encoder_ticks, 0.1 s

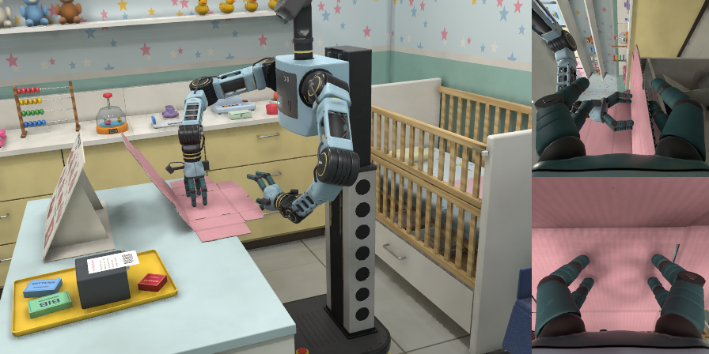R joints 79 25 -102 95 -102 74 -18, 434 -57 836, 0 0 -100, 1 -100 0, 82, tips 19 -49 131, 19 49 131, -19 49 131, -19 -48 131. L joints 28 58 -104 113 45 42 -20, 247 18 860, 35 -93 5, 2 -5 -100, 81, tips 18 49 131, 19 -49 131, -19 -49 131, -19 48 131. Torso joints 713. Base. Camera 701 1657 1481, -27 -91 -32, -95 31 -5
2946,2333,882,3133,888,2892,1847,82,19,-49,131,19,49,131,-19,49,131,-19,-48,131,2366,2707,864,3338,2562,2521,1815,81,18,49,131,19,-49,131,-19,-49,131,-19,48,131,713,0,0,2048

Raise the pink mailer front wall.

2939,2331,878,3127,882,2883,1844,78,19,-49,131,19,45,132,-19,46,132,-19,-50,131,2389,2754,869,3426,2609,2465,1783,81,18,49,131,19,-49,131,-19,-49,131,-19,49,131,713,0,0,2048
